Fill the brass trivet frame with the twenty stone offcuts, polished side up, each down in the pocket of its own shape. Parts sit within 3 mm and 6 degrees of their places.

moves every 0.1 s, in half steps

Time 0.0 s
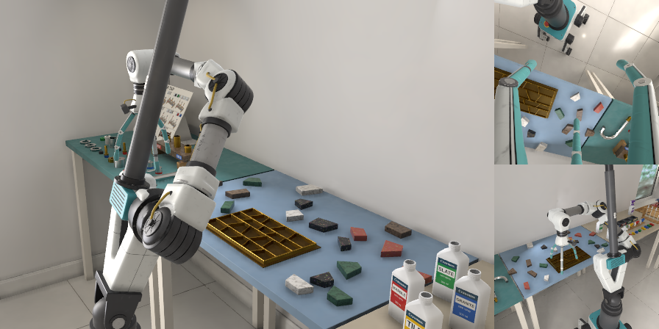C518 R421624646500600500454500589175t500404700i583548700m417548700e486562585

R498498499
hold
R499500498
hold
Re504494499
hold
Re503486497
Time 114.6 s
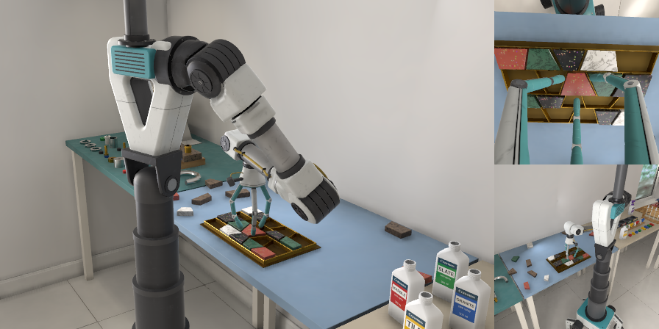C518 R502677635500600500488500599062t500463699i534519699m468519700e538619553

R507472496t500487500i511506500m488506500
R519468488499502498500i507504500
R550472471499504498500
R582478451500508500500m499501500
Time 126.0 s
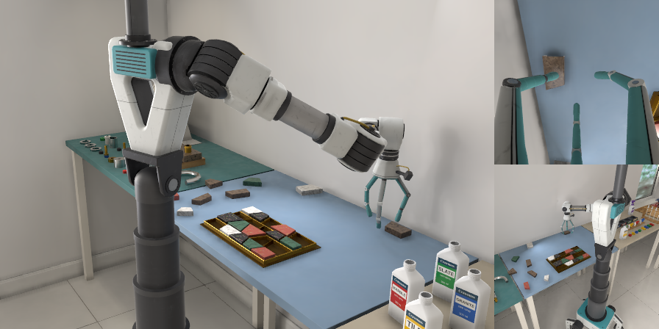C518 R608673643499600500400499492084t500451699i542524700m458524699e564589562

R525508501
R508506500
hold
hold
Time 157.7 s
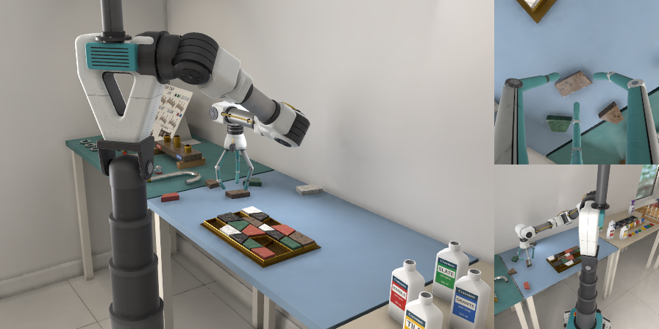C518 R487675723500600500419500559078t500454699i539523699m460523699e529598641

R498528501500502500500t500505500i496497500m504498500
R496530501t500505500i496498500m504498500
R498526499t500505500i496498500m504498500
R498518499t500505500i496498500m504498500
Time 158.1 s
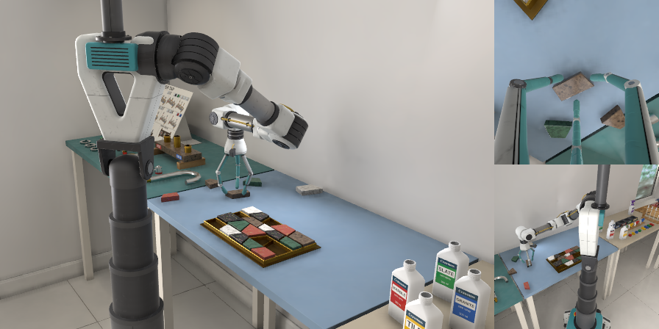C518 R487680723500600500420500560063t500463699i533519699m466519699e528600641

R498508499t500505500i496498500m504498500
R498504499t500505500i496498500m504498500
Rt500505500i496498500m504498500
Rt500505500i496498500m504498500
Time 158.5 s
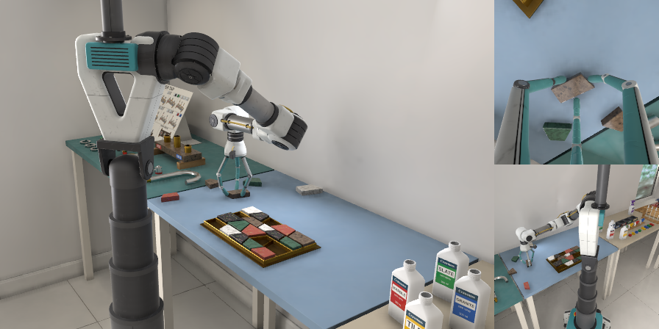C518 R487682723500600500420500559052t500469700i529517699m471517699e527600641

Rt500501500i501500500m504497500
Rt500499500m504497500
Rm504497500
Rt500504499i495497499m504498499
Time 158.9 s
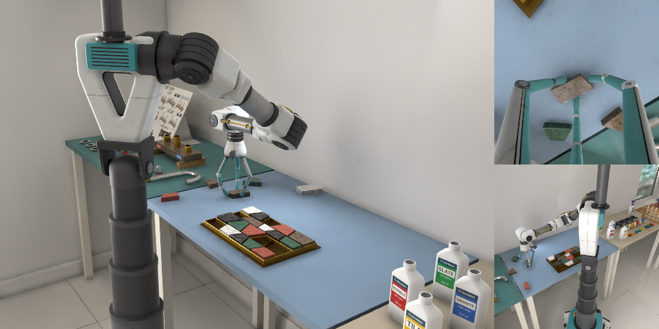C518 R487682723500600500420500559049t500469700i529517699m475514700e527600641

Rt500510498i488494498m509495497
Rt500515496i483491496m515491495
Ri484491496m516490495
R498494499t500512497
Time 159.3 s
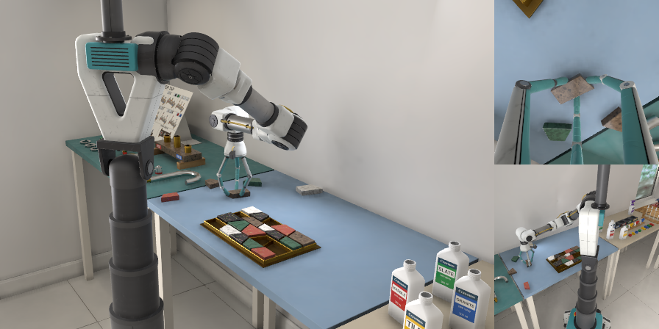C518 R487682723500600500420500559043t500473699i525515699m476515699e527600641

R498480499m516489495
R497462497
R497444488499494498500
R492436473499482498500
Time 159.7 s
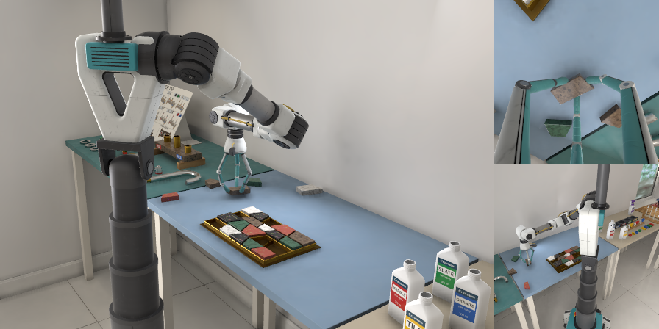C518 R487677723500600500419500559043t500473699i525515699m476514699e528599641

R487444435499454498500e547468468
R482456397500426500500
R477474359500402500500
R474486339500388500500
